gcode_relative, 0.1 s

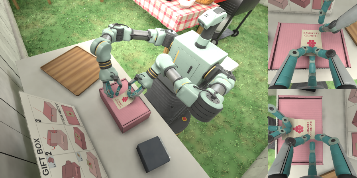R 577 -64 909, 5 50 -87, 85 -48 -23, 16, tips 0 -16 147, 14 8 146, -14 8 146. L 497 -21 895, 69 -9 -72, 31 -86 41, 1, tips 0 6 146, 7 -4 146, -9 -6 145. Base. Camera 781 298 1534, -41 -43 -81, -81 58 10

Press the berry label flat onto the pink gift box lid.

T1 G91 G1 X-0.5 Y10.6 Z-1.5 A0.0 B0.0 C0.0 S15.7
T2 G91 G1 X0.0 Y0.0 Z0.0 A0.0 B0.0 C0.0 S0.2
